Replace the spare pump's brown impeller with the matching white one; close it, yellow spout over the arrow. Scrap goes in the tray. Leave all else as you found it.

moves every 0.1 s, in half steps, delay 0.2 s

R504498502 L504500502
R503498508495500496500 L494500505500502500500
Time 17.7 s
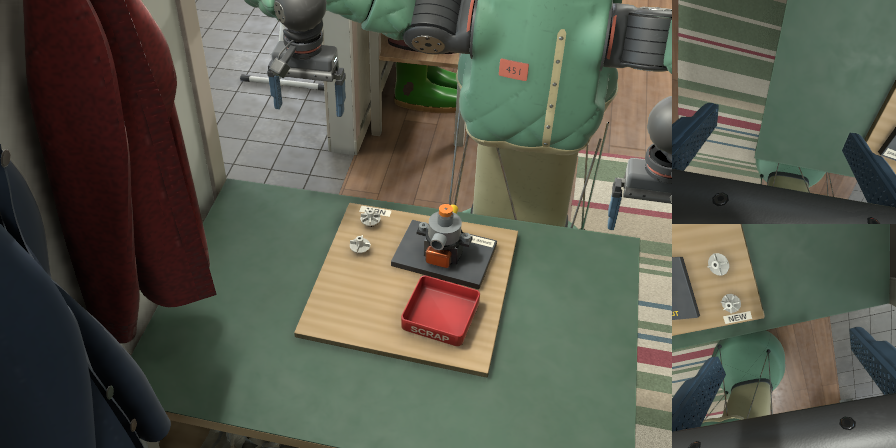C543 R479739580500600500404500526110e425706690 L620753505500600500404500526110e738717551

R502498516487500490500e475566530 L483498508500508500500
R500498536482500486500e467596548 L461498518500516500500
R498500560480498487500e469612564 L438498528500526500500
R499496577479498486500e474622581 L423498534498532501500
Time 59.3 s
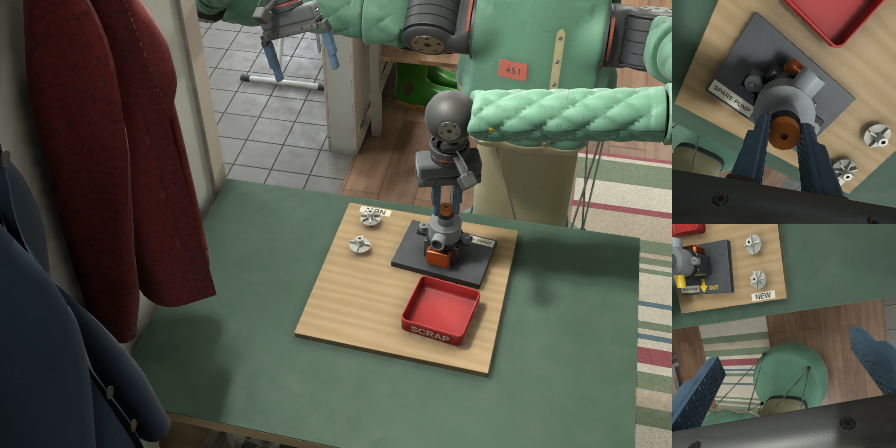C543 R478737608524591466407531519110e418752720 L541773544500600500403500475025e669708533

L503496500498412501500
L503494500500440500500
L503492500500474500500
hold
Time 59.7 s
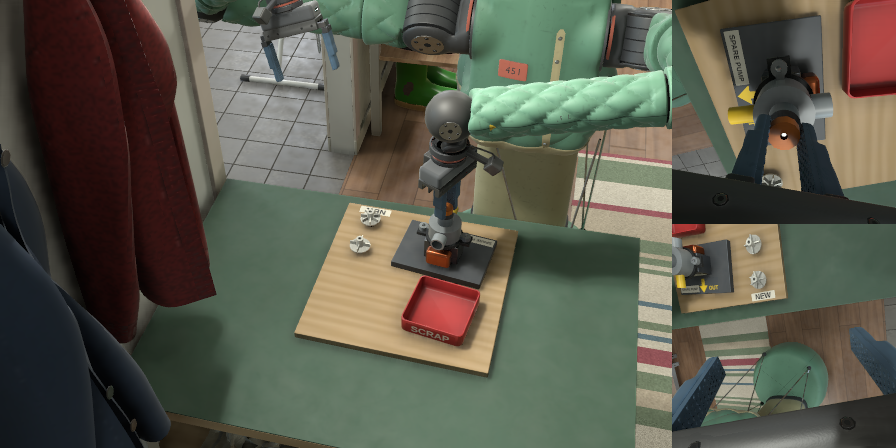C543 R478737608524591466407531519110e418752720 L541773544500600500442500419025e669702536

L503490500
hold
hold
L504498502500500500500
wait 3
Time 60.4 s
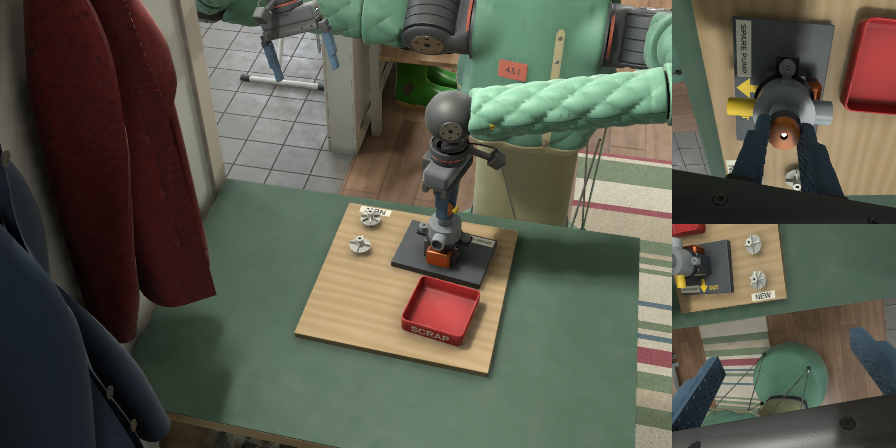C543 R478737608524591466407531519110e418752720 L541773544500600500448500415025e669701536

L501500502500500500500
hold
hold
hold
L504500502500500500510
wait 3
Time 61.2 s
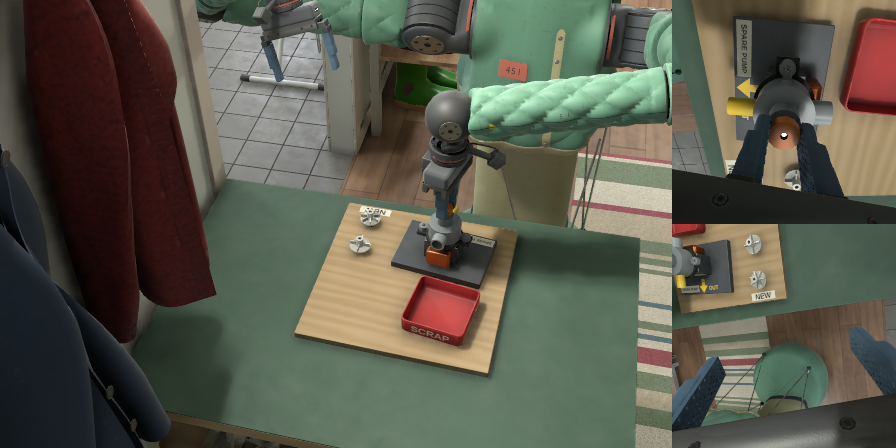C543 R478737608524591466407531519110e418752720 L541773544500600500448500415035e669701536

L501498502500504500500
L503494500498534501500
L503492500498570501500
L503494500500592500500e478536484
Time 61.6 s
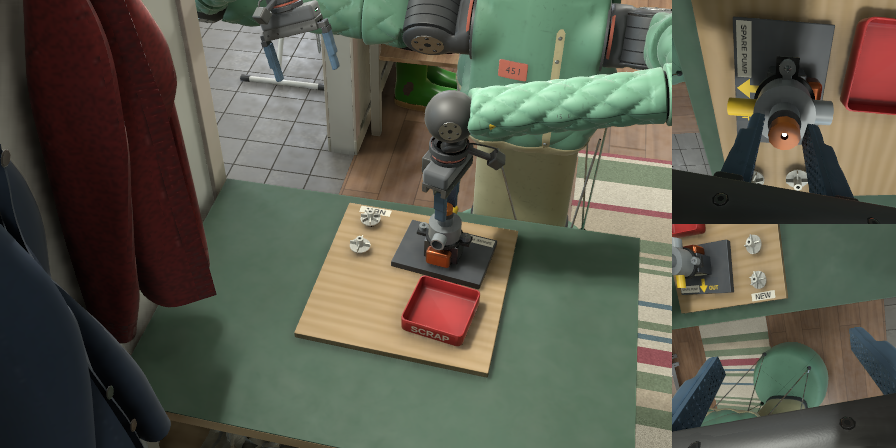C543 R478737608524591466407531519110e418752720 L541772544500600500434500425035e669702536

L503498500500604500500
L501500502500608500500e475540484
L504502502500608500500
L504500502500608500500e472538486
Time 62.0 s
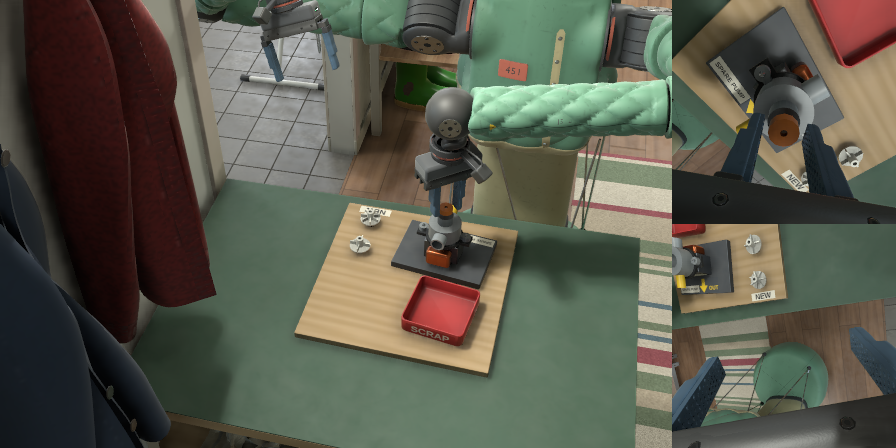C543 R478737608524591466407531519110e418752720 L541772544500600500402500482035e669711532

L503500500500610500500
L501500502500608500500e471534489
L504500502500608500500
L504500502500606500500
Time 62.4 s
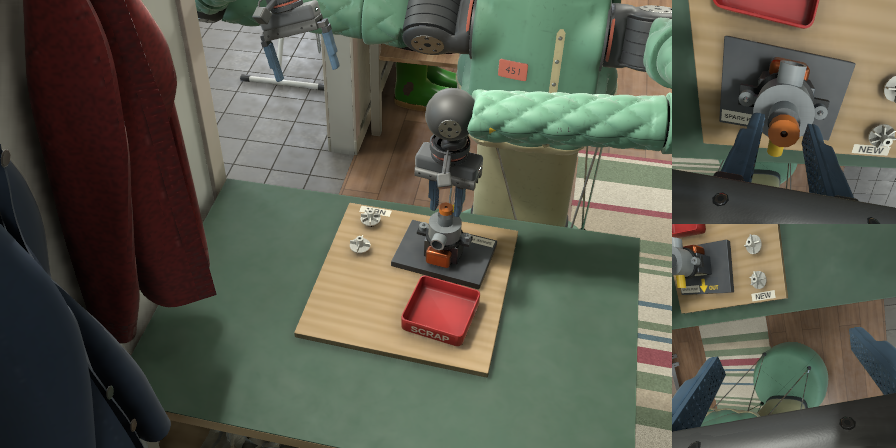C543 R479737608524591466407531519110e418752720 L541772544500600500420500560035e669719530

L503500500500608500500e470534490
L501502502500606500500
L501500502500606500500e470528493
L504502502500608500500
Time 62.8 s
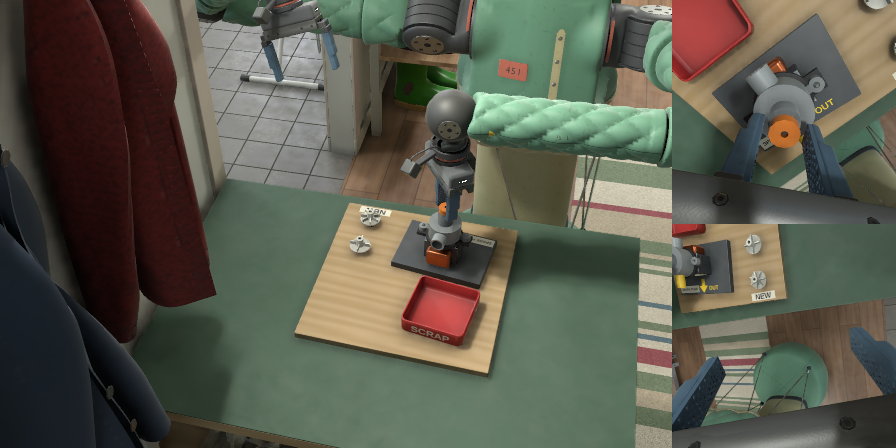C543 R478737608524591466407531519110e418752720 L541772544500600500487500599035e669726528

L503498500498610501500e471526495
L503500500498608501500
L502498503500608500500e469522496
L502502503500610500500
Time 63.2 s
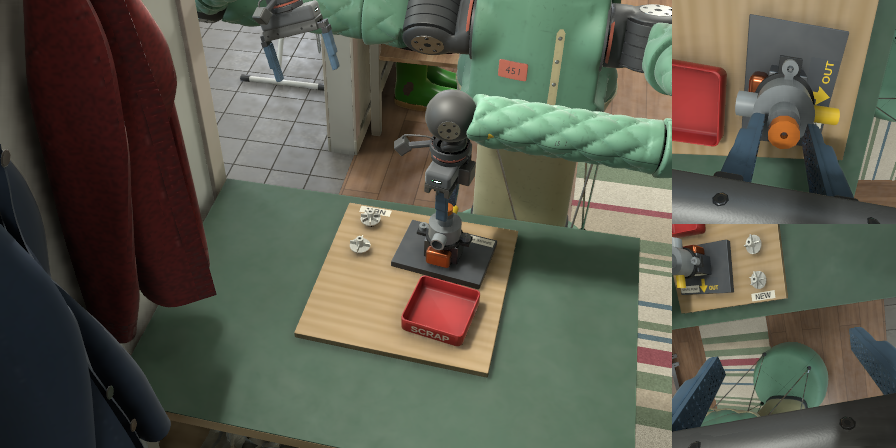C543 R479737608524591466407531519110e418752720 L541772544500600500571500571035e668732526

L501500502500608500500
L503500500500610500500e472524496
L503500500500606500500
L504500502498608501500e473520498
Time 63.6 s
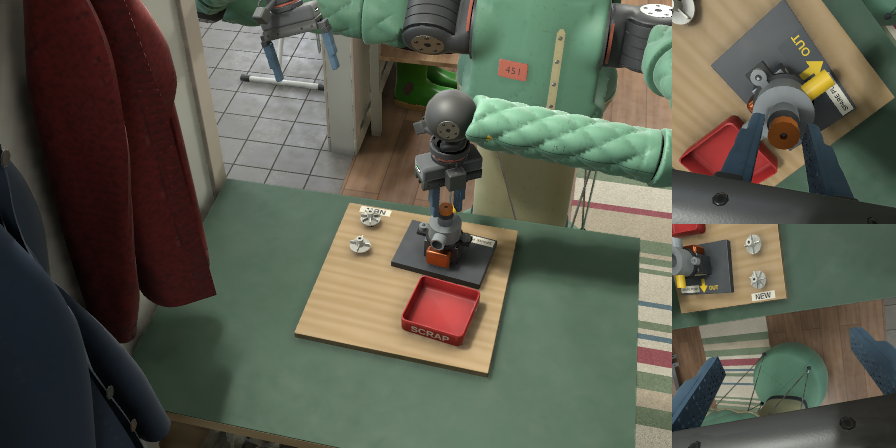C543 R478737608524591466407531519110e418752720 L541773544500600500600500508035e667737525

L502500503498610501500
L501500502500608500500e470522498
L503500500500608500500
L503500500500600500500e472516499
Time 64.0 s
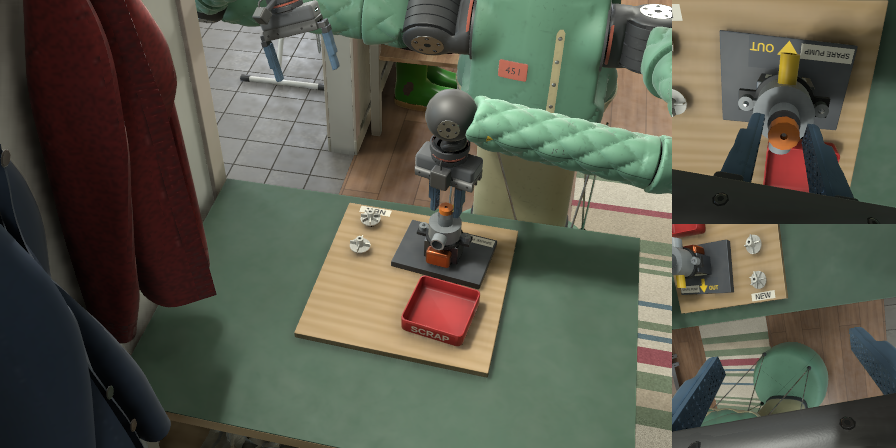C543 R479737608524591466407531519110e418752720 L541773544500600500574500433035e666742525

L502500503500590500500
L502500503500558500500
L503500500
L503498500500504500500
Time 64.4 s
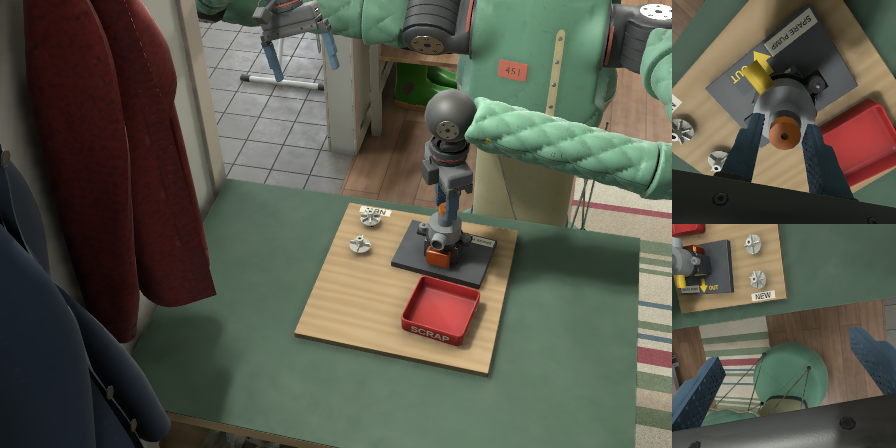C543 R478737608524591466407531519110e418752720 L541773544500600500521500402035e665745524

L503498500500500500482
hold
hold
hold
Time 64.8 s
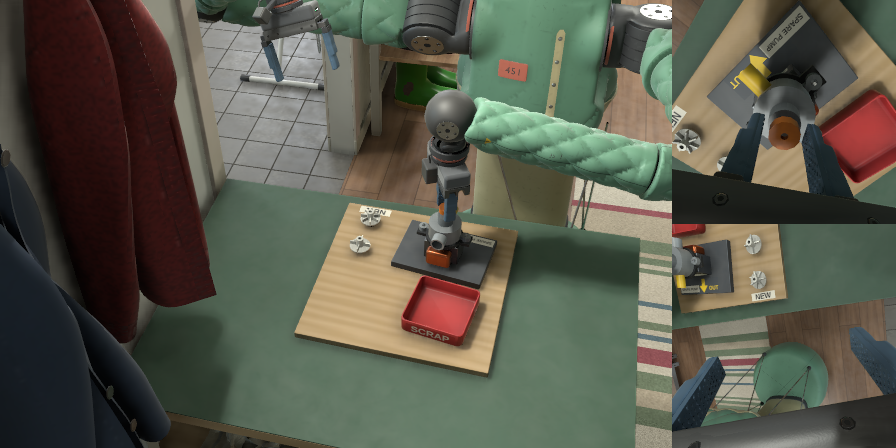C543 R478737608524591466407531519110e418752720 L541773544500600500520500402025e665746524

L502500503500498500500
L502500503500468500500
L502500503500432500500e481484502
L502500503500408500500
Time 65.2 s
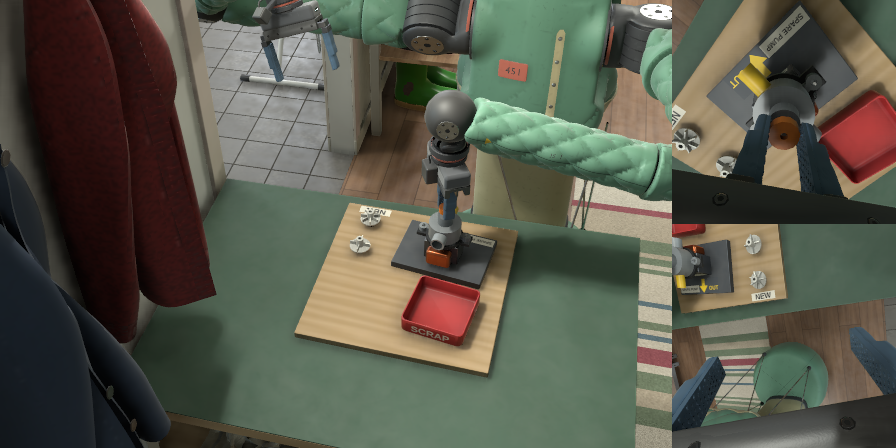C543 R478737608524591466407531519110e418752720 L541773544500600500528500404024e665745524

L502500503500396500500
L502500503500392500500e482478503
L502498503500392500500
L504498502500392500500
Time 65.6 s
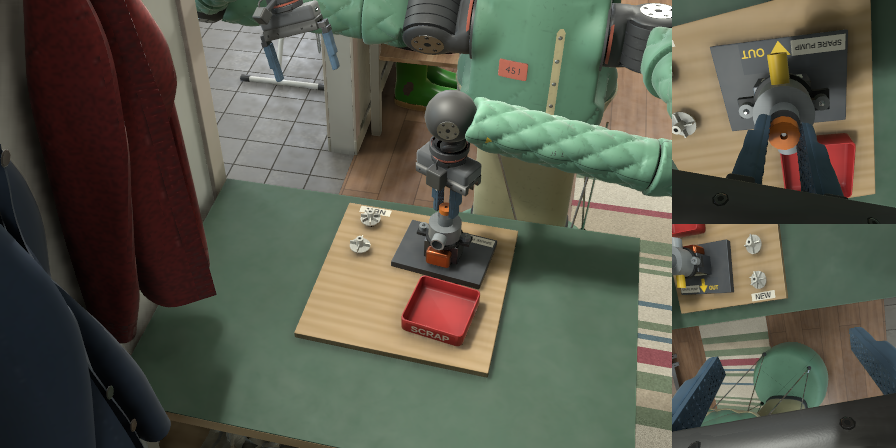C543 R479737608524591466407531519110e418752720 L541773544500600500586500448024e666741525

L504498502500392500500e480482503
L504498502500392500500
L502498503500392500500e481474505
L502498503500390500500
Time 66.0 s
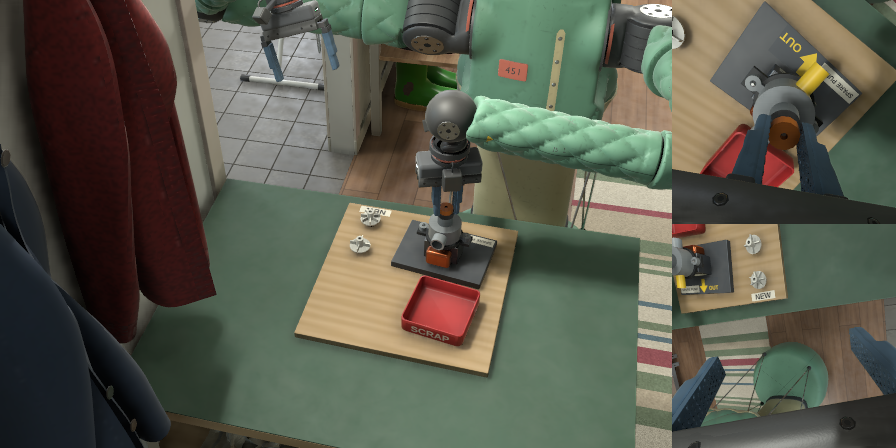C543 R478737608524591466407531519110e418752720 L541773544500600500593500536024e667737525

L504498502500392500500
L504498502500390500500e479472506
L504498502500392500500
L504498502500390500500e478470507
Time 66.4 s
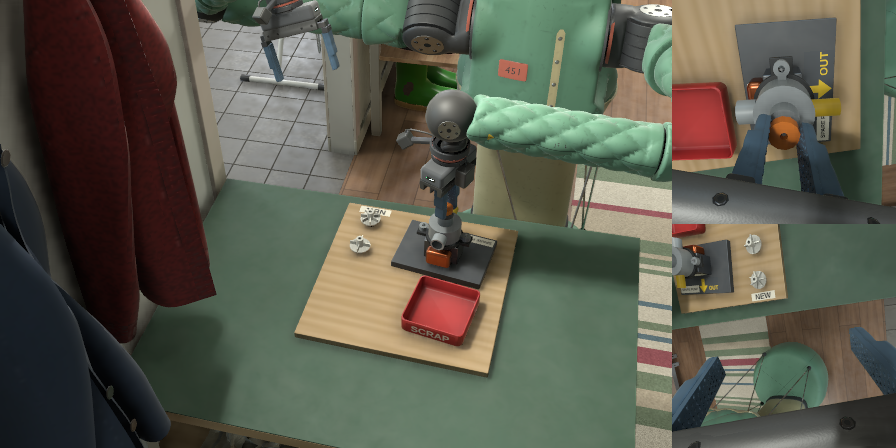C543 R478737608524591466407531519110e418752720 L541773544499600500548500588024e668731526

L504498502502392499500
L504498502500390500500e476468508
L503498500500394500500
L501498502500394500500e476470508
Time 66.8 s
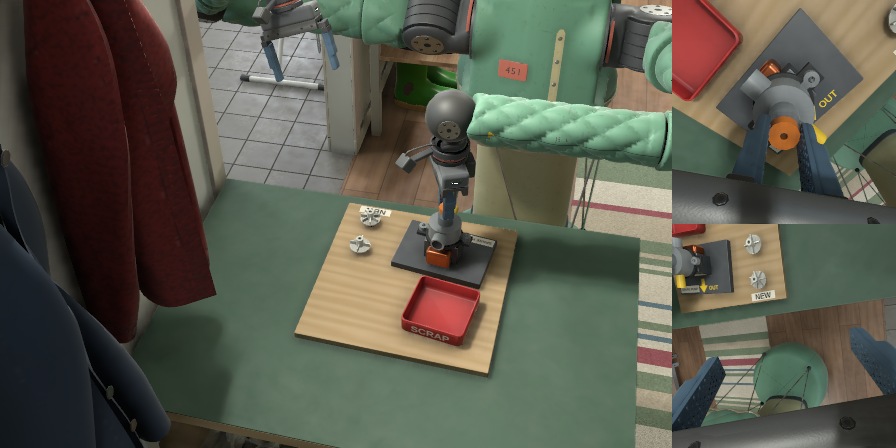C543 R478737608524591466407531519110e418752720 L541773544500600500468500595024e669724528

L503498500500390500500
L504498502500392500500e477466510
L504498502501394502500
L501498502501392502500e476466511
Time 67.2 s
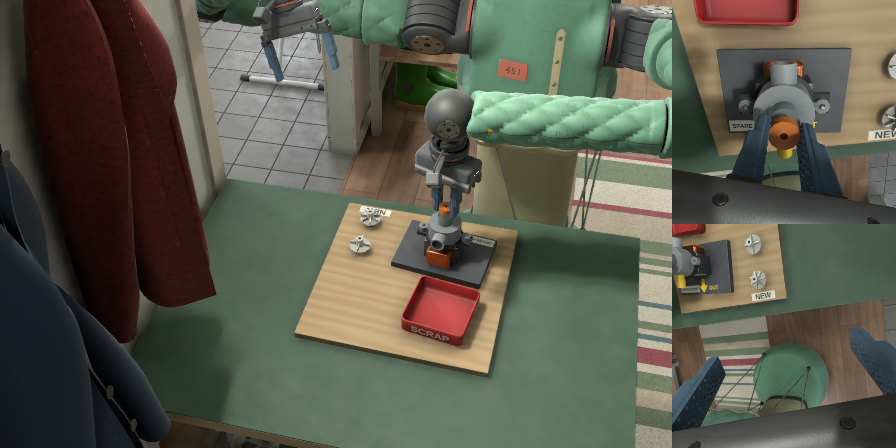C543 R478737608524591466407531519110e418752720 L541773544500600500410500543024e669717530

L503500500500392500500
L501498502500392500500e474462515
L504498502500392500500
L503498500500400500500
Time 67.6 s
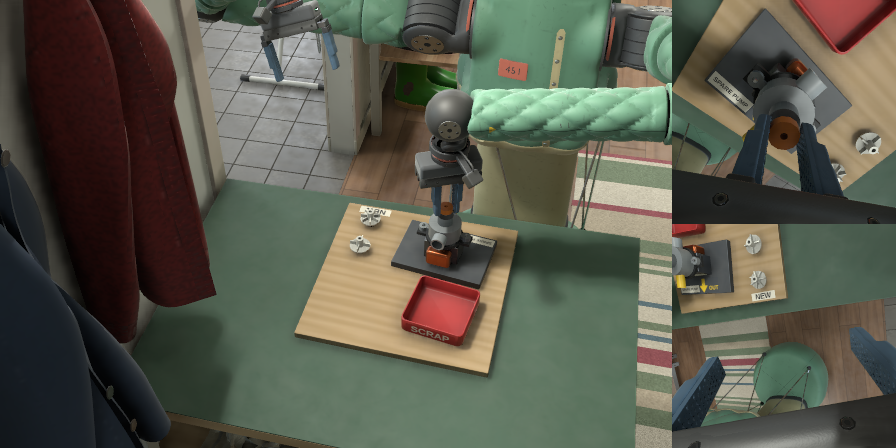C543 R479737608524591466407531519110e418752720 L541773544500600500407500464024e669709533

L503498500500410500500e471466515
L503498500498444501500
L502494503498480501500
L504496502500496500500
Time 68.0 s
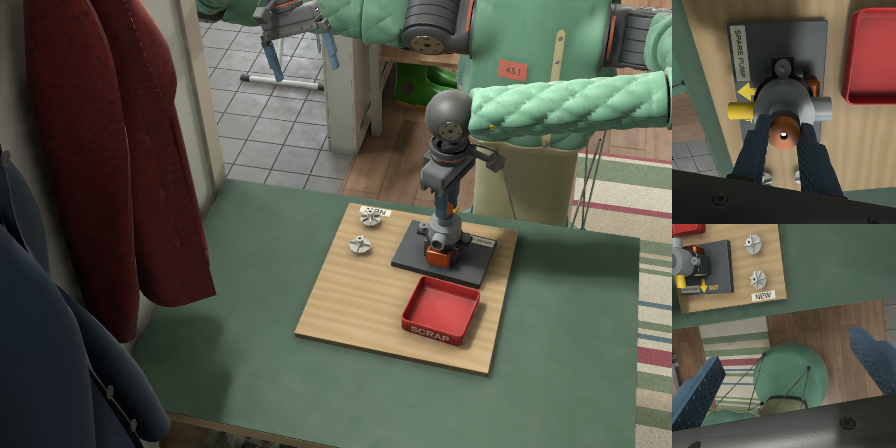C543 R478737608524591466407531519110e418752720 L541772544500600500445500417024e669702536

hold
L501498502
hold
hold
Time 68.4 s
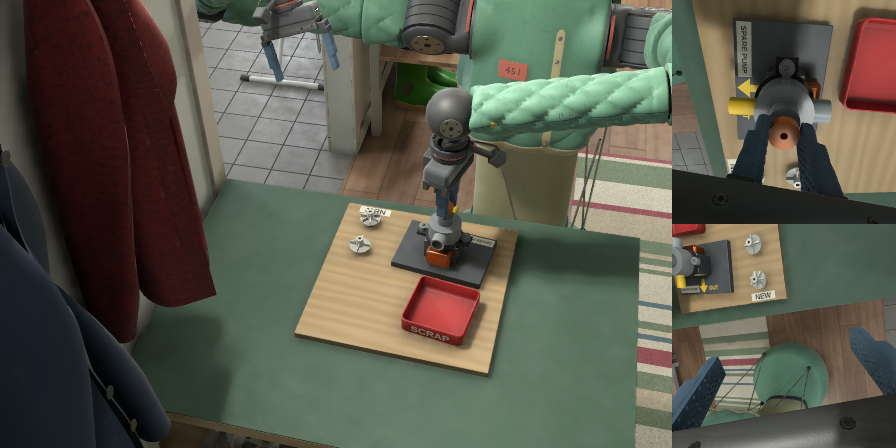C543 R478737608524591466407531519110e418752720 L541772544500600500447500415024e669702536

hold
L503490500
L501480502500502500500
L497472500500510500500
L488470497500520500500
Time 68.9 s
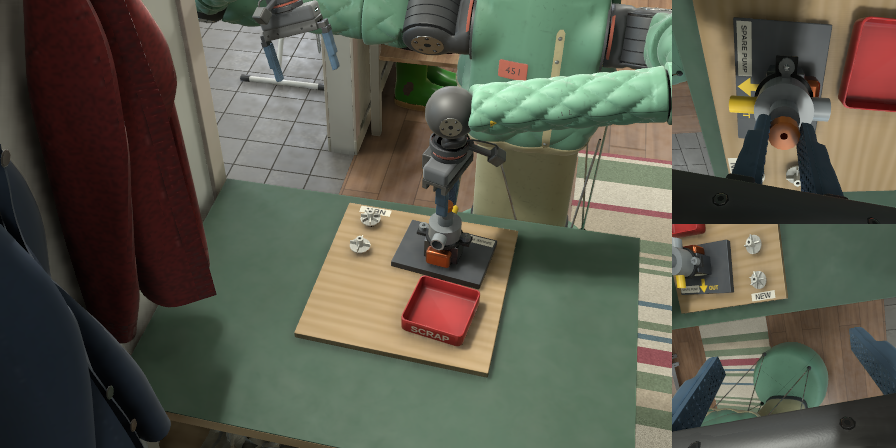C543 R478737608524591466407531519110e418752720 L541770544500600500446500416024e669701537

L466476488500528500500
L448488482500534500500
L437498478500538500500
L435500477498538501500e409520500
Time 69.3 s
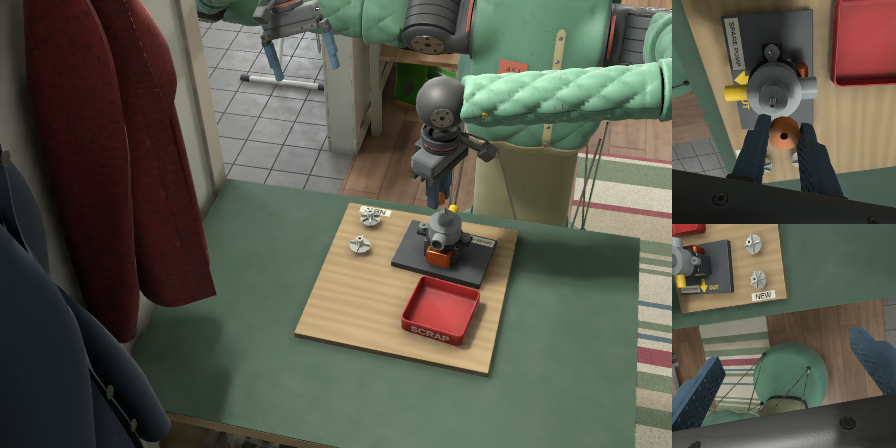C543 R478737608524591466407531519110e418752720 L534765541500600501430501428024e662703536

L436500479498538501500e408518502
L440502481498538501500
L445510481498538501500
L451516482498536501500
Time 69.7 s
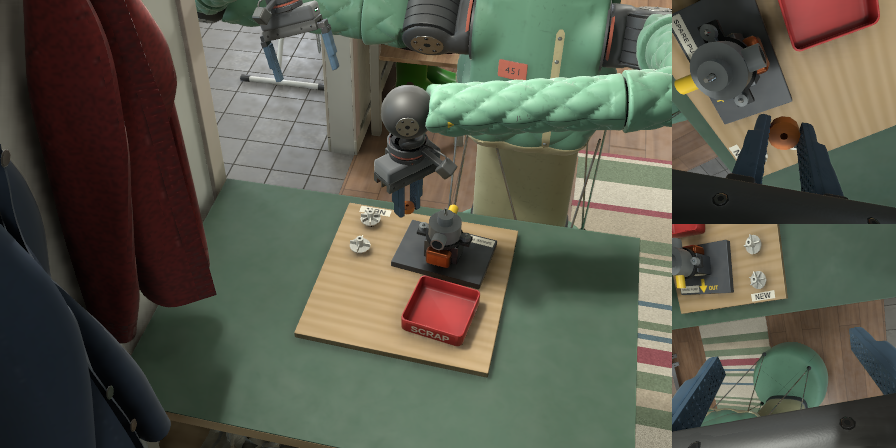C543 R479737608524591466407531519110e418752720 L519765536500600500413501451024e648707535

L459524486500536500500
L466534488500538500500
L473542491498538501500e443540501
L482548493500538503500e452538499
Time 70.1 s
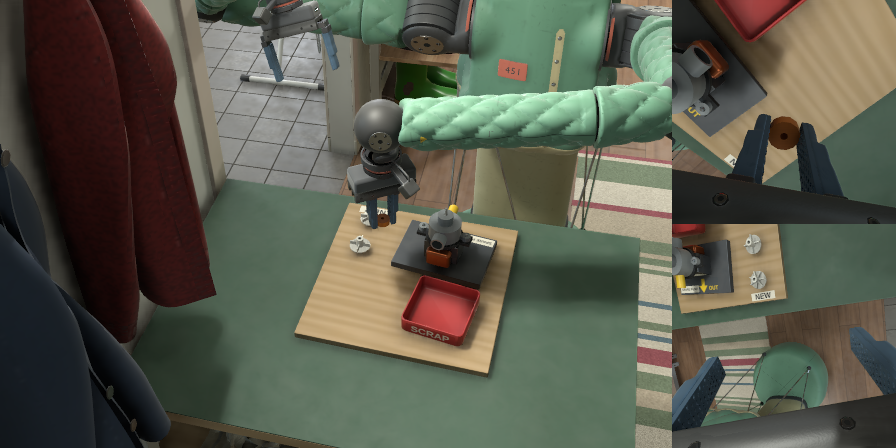C543 R478737608524591466407531519110e418752720 L509771533501600500403501478024e638714535

L490556497500538500500
L497564500500536500500
L500570500500536500500
L503570500500536500500e471550495
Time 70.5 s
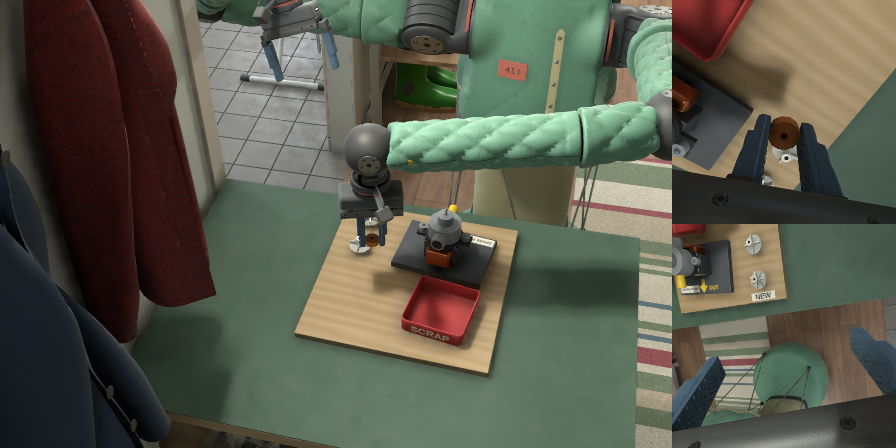C543 R479737608524591466407531519110e418752720 L506783532500600500400500506024e635722533

L504566502500536500500e470542498
L502562503500532500500
L501546502500522503500
L503532500500514503500
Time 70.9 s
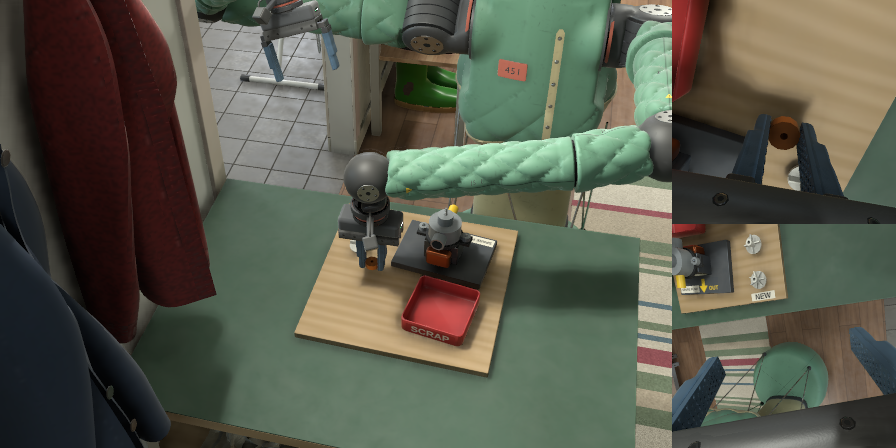C543 R478737608524591466407531519110e418752720 L506798532501600500405501531024e634731531

L503520500500506500500
L503514500
L501506502
L503502500
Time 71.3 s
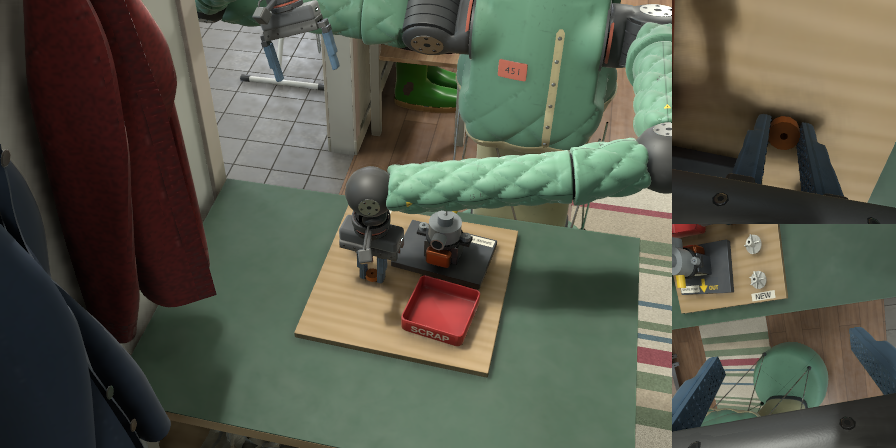C543 R479737608524591466407531519110e418752720 L506803532500600500407500537024e634734530

hold
hold
L501498502
hold
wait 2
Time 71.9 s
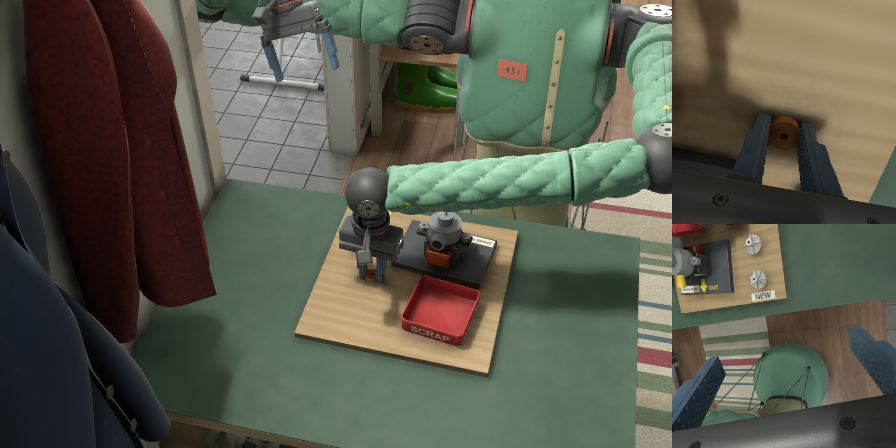C543 R478737608524591466407531519110e418752720 L506803532500600500407500537024e634734530

L504498502500500500513
hold
hold
L503500500
hold
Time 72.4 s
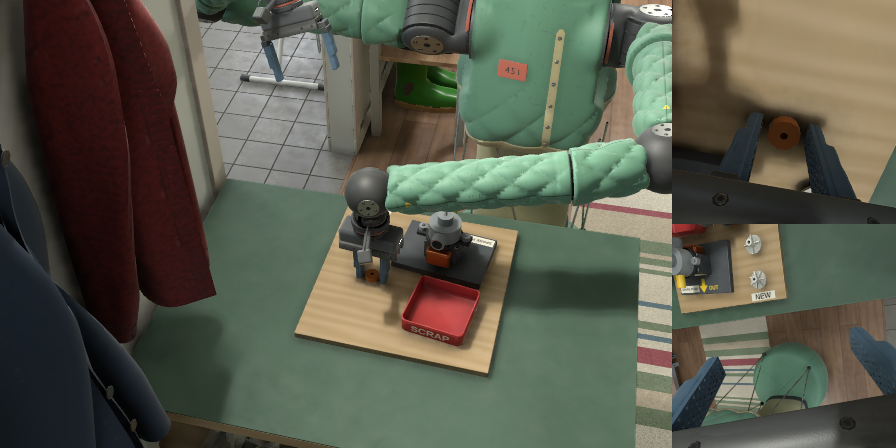C543 R478737608524591466407531519110e418752720 L506803532500600500407500537037e634734530

L503492500
L503480500
L503458500
L503436500
L503418500e478464514
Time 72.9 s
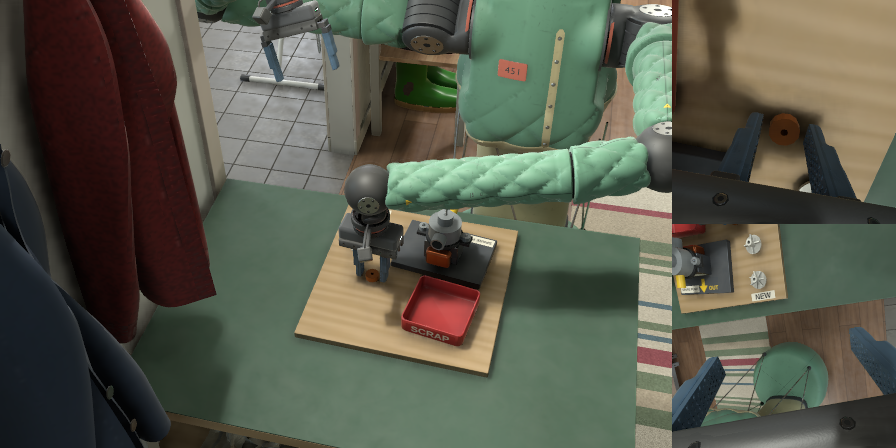C543 R478737608524591466407531519110e418752720 L506797531500600500407500537037e634732530

L502408503e478456517
L508404504e481456517
L516408505500500500507e487462515
L537416512e507464510
